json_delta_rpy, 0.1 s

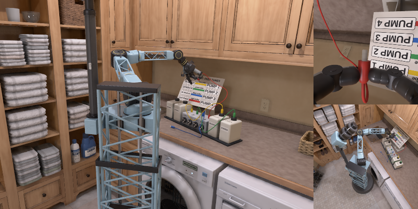R 780 -338 1363, 27 -68 -69, 77 58 -27, 10, tips 0 -20 157, 30 94 177, 0 13 160, -30 94 177. Base. Camera -1172 -322 1669, 95 16 -27, 18 -98 2

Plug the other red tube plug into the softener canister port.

{"arm": {"position": {"x": 17.6, "y": 18.6, "z": -7.5}, "rotation": {"roll": -0.7, "pitch": -2.1, "yaw": -1.2}, "grip": 0.00}}
